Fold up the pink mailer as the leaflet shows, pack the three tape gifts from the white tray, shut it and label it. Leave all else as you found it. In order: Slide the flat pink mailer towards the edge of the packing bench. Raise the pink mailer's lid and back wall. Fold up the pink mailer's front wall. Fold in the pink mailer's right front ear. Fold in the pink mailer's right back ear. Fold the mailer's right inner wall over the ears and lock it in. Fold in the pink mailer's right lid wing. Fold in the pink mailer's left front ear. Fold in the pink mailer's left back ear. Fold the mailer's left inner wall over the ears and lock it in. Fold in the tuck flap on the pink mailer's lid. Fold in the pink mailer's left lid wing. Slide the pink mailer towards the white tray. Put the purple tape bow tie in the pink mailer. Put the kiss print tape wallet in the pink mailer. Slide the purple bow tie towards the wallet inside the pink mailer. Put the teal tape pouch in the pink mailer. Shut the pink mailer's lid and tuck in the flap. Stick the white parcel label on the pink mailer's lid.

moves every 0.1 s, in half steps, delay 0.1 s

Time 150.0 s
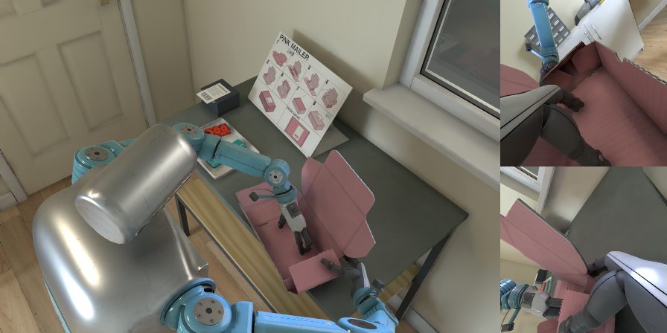C548 R558777412422491562551549570087t514496624i521599625m505599625e552718326 L531790436502600499444502583096t515510623i522397625m504396625e452727477

R509496476502508484500t501499501 L484498527
R503496479503512477500 L485508523
R501496480502514475500 L492516511t500501500m500501500
R501496478502514473500e495486452 L496514503500502502500
R503498477502514473500 L496512503500502502500m501502501
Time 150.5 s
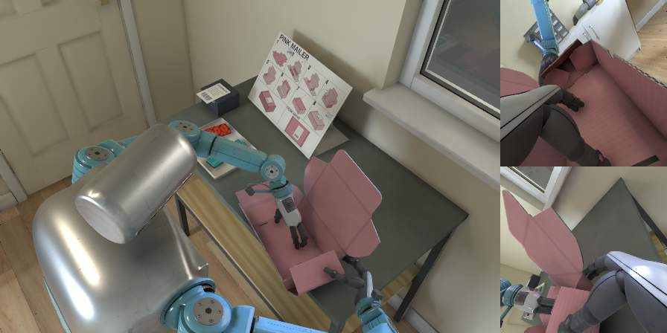C548 R560776405427502569564539566089t515495625i521599625m505599625e551715316 L528790441502600499444502583096t515509623i522397625m504395624e449727479

R503498477502514473500
R501498478502514473500 Lm501502501
R501498478502514473500
R501498478502514475500 Lm501503501
R501498482503512477500 Lt499501500
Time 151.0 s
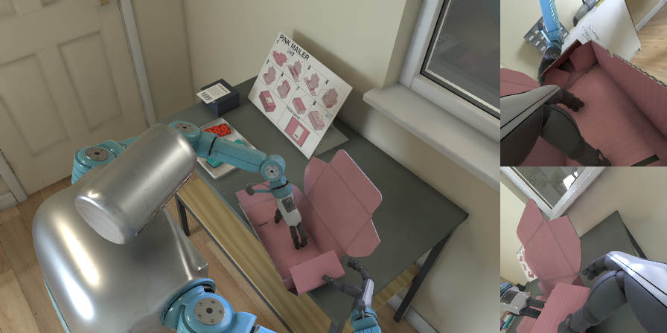C548 R561776399440518578580520557089t515495625i521599625m505599625e548715303 L528790441502600499445502583096t516510624i522397625m503395625e449727479

R502498488503510481500
R504500499502502490500 L494512503500498502500t499501499m502504502
R506500511500496498500 L493512505502494502500
R510500523500490500500 L489512510503490504500
R512500528500486500500 L486512512501486504500m501505501
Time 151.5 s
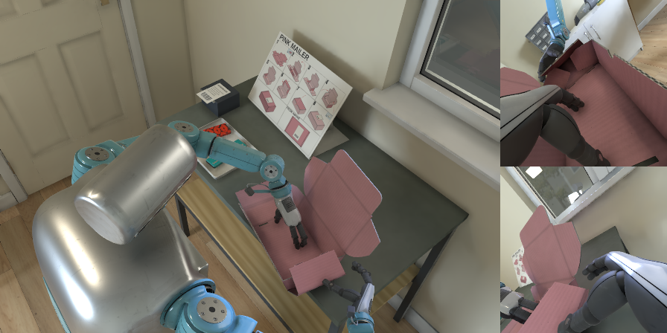C548 R562776397447524581584508553089t515495625i521599625m505599625e546716298 L528790441502600499443502582096t514509623i522397625m505394625e448727480

R515500534500484500500 L484512515501484504500t501499500m500508501
R516500538500482500500 L482512517503482504500t502498500m499509501e480490517
R516502540500482500500 L484512517502482502500t503496501m499509501e480490517
R514502538500482500500 L484512515500482502500t503495501m499509501
R511502535500486500500t498502500 L486512512500484502500t503496501m499508501
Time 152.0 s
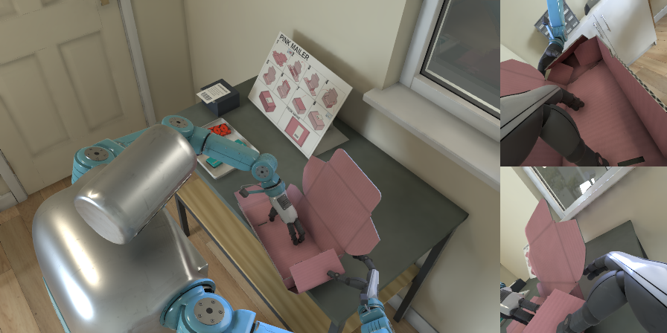C548 R565776406435523572575508565090t516494624i521599625m505599625e550716312 L525790444502600499432502573096t514509623i522397625m505395625e443725484

R510500527500488500500t498503500 L487512508500486502500t504496501m499507501
R507500519500492498500t497504500 L489512506500490502500
R504502512500496498500t497504500 L493512505501494504500t505497501m498505501
R501502506
Rt496505500 L496514503500498502500m498504501
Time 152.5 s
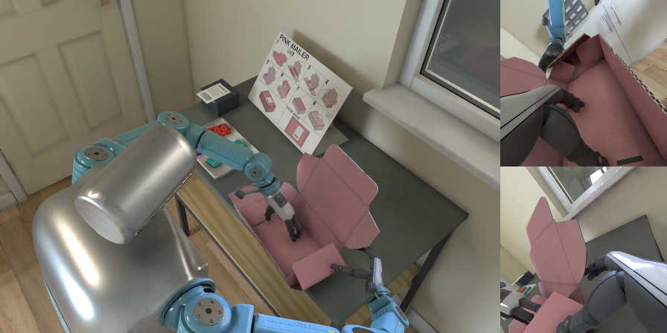C548 R567775411428524565568508573091t517493624i521599625m505599625e552717322 L523790446502600499425502566094t514506623i522397625m505398625e440725486

Rt496506501
Rt496506501 Lm499503501
Lm499502501
Rt495506501 L496514503
Lm499501501
Rt495507501
Rt494507501
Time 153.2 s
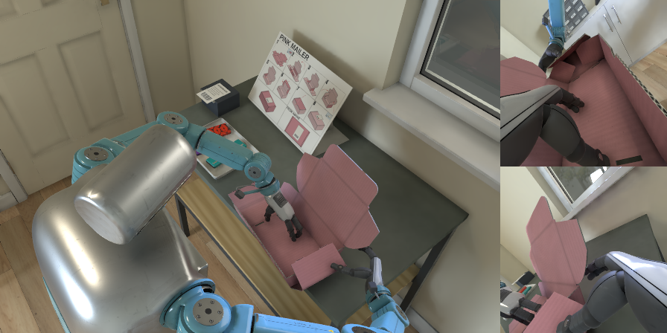C548 R567775412428524565568509573090t517494624i521599625m505599625e552717322 L523790446502600499425502566093t516505624i522397625m504398626e440725486

Lm499501501
Rt494507501 Lm499500501
Rt494507501 Lt502500500
Lm499500500
Rt493506501 Lm499499500
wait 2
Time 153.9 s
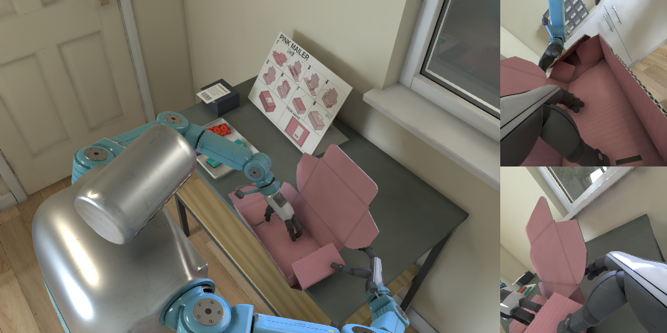C548 R567775412428524565568509573089t516495625i521599625m505599625e552717322 L522790446502600499425502566093t516505624i522397625m504398626e440725486

Rt493506500 Lm499499500
Lm499498500
hold
hold
Lm499498500
hold
Lm499497500
hold
Rt493507500
hold
Rt492507500
hold
Lm499497500
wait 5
Lm500497501
hold
hold
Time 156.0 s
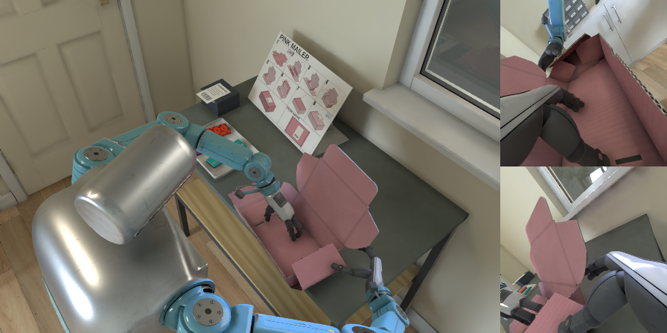C548 R567775412428523565568509573089t515495624i521599625m505599625e552717322 L522790446502600500425502566093t516505624i522397625m504396625e440724486

Lt501501500
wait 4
Lt501500500m500497499
Rt493508501
hold
hold
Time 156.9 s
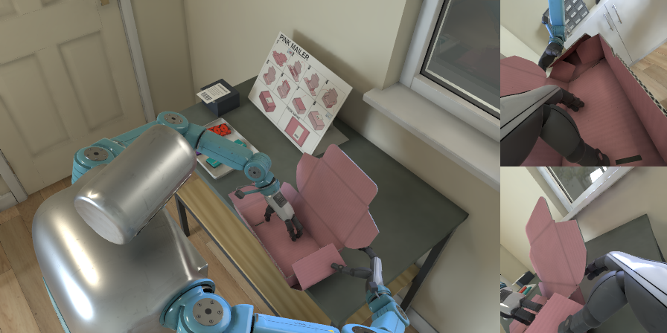C548 R567775412428523565568509573089t515495624i521599625m505599625e552717322 L522790446502600500424502565094t516505624i522397625m504395625e440724486

Lm499499500
Lm499500500
hold
Lt501500500
Lm500501501
Lt501501500
hold
Lm500501501
Lt501500500m500501501
hold
Lm500502500
R502504500
R505502491500500500500 Lt500500499
R505500481498498502500
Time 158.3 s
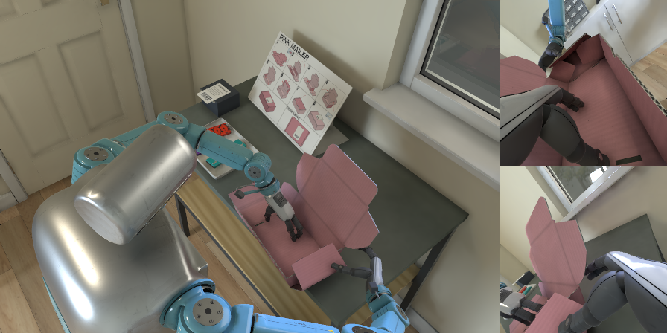C548 R567775411427523565568509573088t515495625i521599625m505599625e552716322 L523790446502600499424502565094t516505624i522397625m504395625e440724486

R502510475499494504500t496506500
R500522476497492509500t499502500 Lt501500500m500503501
R497530480499492508500t503496500
R494528489501494504500t504494499
R495518495t504494499 Lm500503501
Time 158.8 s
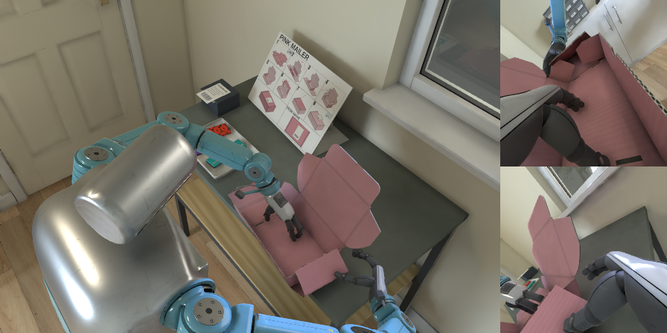C548 R567778406423521560563514576082t511501625i521599625m505599625e551719323 L523790446502600499424502565095t516506623i522397625m504395625e440724486

Rt502495499
hold
Lt502499500
Rt501500500 Lm499504501
Rt500501500
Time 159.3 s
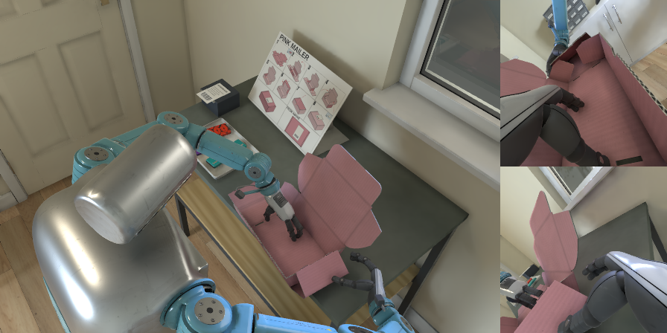C548 R566780405422520559562514577089t515495624i521599625m505599625e551720324 L523790446502600499425502566095t516506623i522397625m504396625e440725486

R500502500 Lm499504502
hold
hold
hold
hold
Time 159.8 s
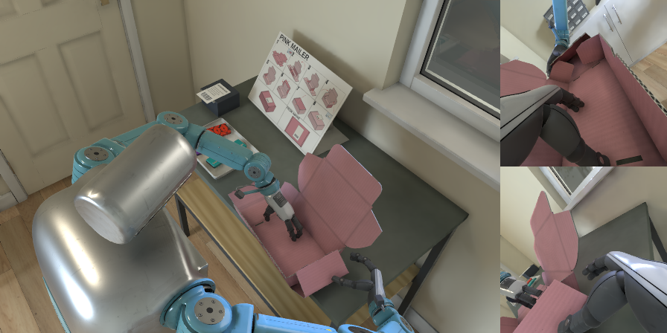C548 R566780405422520559562514577088t516495624i521599625m505599625e551720324 L523790446503600499425503566095t516506623i522397625m504396626e440725486

hold
hold
Lm500504500
Rt499500500
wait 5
Lm499505501
Rt498499500
Lt501499500
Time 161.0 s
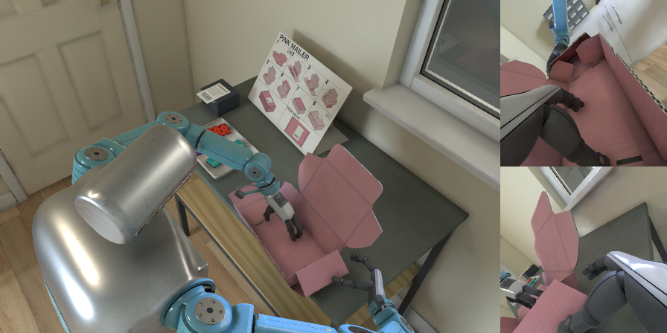C548 R566780405422520559562514577089t515495624i521599625m505599625e551720324 L523790446502600499425502566095t517506623i522397625m504396625e440725486

hold
Lm500505501
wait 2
Rt499501501
Rt500501501
hold
Rt500501500
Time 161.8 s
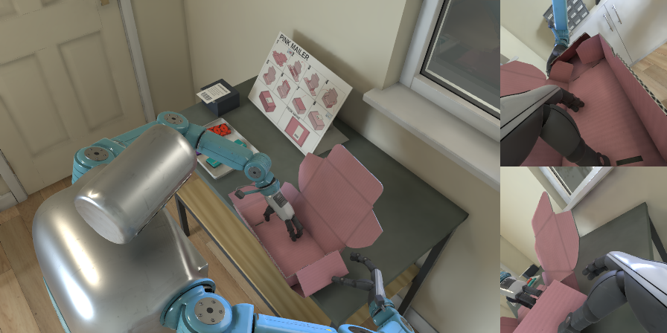C548 R566780405422520559562514577089t515495625i521599625m505599625e551720324 L523790446502600499425502566095t517507622i522397625m504396625e440725486

hold
hold
Rt499501499 Lm500506502
Lt500499501
hold
hold
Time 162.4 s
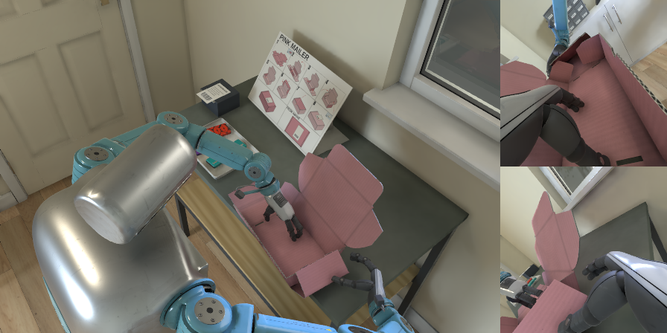C548 R566780405422520559562514577089t515495624i521599625m505599625e551720324 L523790446502600499425502566095t517507622i522397625m504396626e440725486

hold
Lm500505501
hold
Lm500504500
Lt500499500
hold
hold
Rt500500501
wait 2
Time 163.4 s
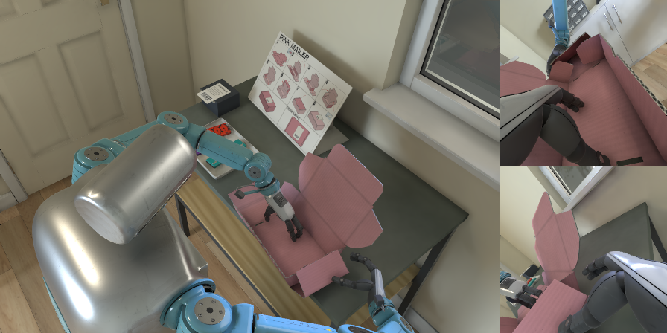C548 R566780405422520559562514577089t515495624i521599625m505599625e551720324 L523790446502600499424502565095t516507623i522397625m504396625e440725486

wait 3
Rt500500499
hold
Lm500503501
hold
hold
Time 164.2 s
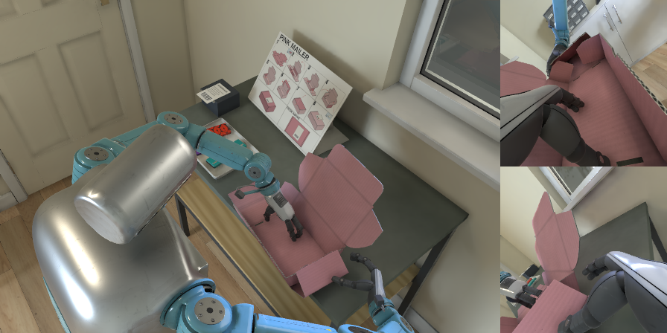C548 R566780405422520559562514577089t515495624i521599625m505599625e551720324 L523790446502600499424502566095t516507623i522397625m504397625e440725486

hold
R504498499498502498500
R503494495495504495500
R503492493493506493500
R503492493493506493500
R503492493493506495500
R503492493493506495500
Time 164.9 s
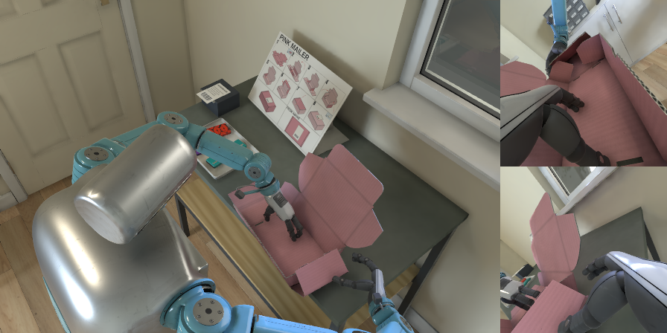C548 R567779404425526561566514574089t515495624i521599625m505599625e552716320 L523790446502600499424502565095t516507623i522397625m504396625e440725486

R505498491495506493500
R506504489497508492500
R510510486499510494500
R511514482499510496500 Lm499503502
R506512489500506498500
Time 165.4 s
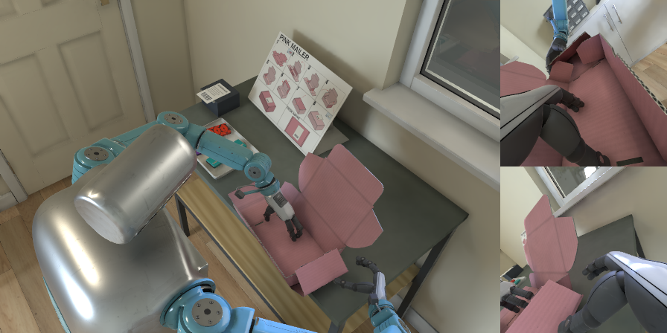C548 R569779401432533565572513568089t515495624i521599625m505599625e551713314 L523790446502600499424502565095t516507623i522397625m504396625e440725486

hold
Lm500502501
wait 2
Lm500502500
hold
R502500502
Lm500502500
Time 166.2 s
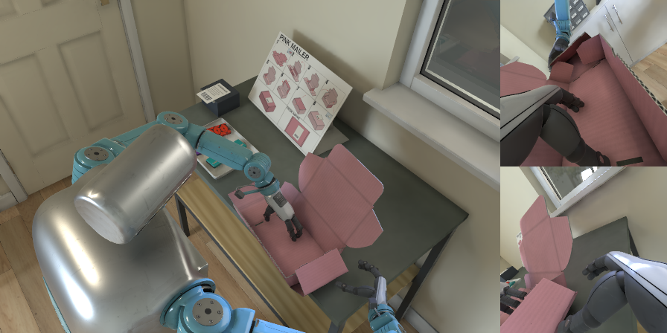C548 R569781400434533567574512566089t515495624i521599625m505599625e551714313 L523790446502600499424502565095t516507623i522397625m504397626e440725486

hold
hold
Lm500502501
hold
hold
hold
Lm500501501
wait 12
Lt499499500
hold
hold
hold
Lm500501500
hold
hold
